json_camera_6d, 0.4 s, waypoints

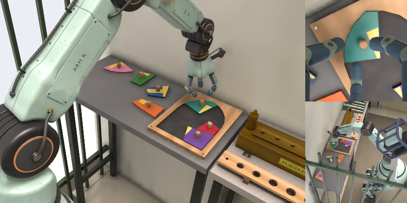R 172 -42 1080, 16 69 71, 1 72 -70, 39, tips 0 -26 147, 24 15 147, -23 14 147. Base. Camera 678, 6 -80 -60
{"arm": {"position": [0.172, -0.042, 1.080], "rotation": [0.987, -0.115, -0.108, 0.006, 0.715, -0.699], "gripper": 0.039, "thumb": [0.000, -0.026, 0.147], "index": [0.024, 0.015, 0.147], "middle": [-0.023, 0.014, 0.147]}, "base": [0.000, 0.000, 0.000]}

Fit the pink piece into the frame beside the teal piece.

{"arm": {"position": [0.044, -0.116, 1.147], "rotation": [0.880, -0.433, 0.196, 0.433, 0.558, -0.708], "gripper": 0.039, "thumb": [0.000, -0.027, 0.147], "index": [0.024, 0.014, 0.147], "middle": [-0.024, 0.015, 0.147]}, "base": [0.000, 0.000, 0.000]}
